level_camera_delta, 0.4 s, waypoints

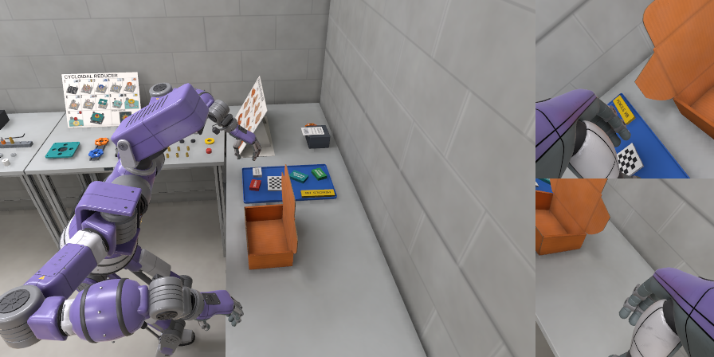R -121 850 495, 0 100 0, 86 0 51, 46, tips 15 16 124, 21 78 126, 4 77 125, -12 78 122. L -83 861 1224, 0 100 0, -100 0 5, 46, tips 15 -17 125, 21 -77 126, 4 -78 126, -12 -78 121. Base. Camera 1093, 0 62 78, 100 0 0

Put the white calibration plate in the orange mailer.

R501500500500500500501t500500500i500501500m500500500r500500500 L500500500500500500524t500517501i501481501m501486501r501525487 B500500500
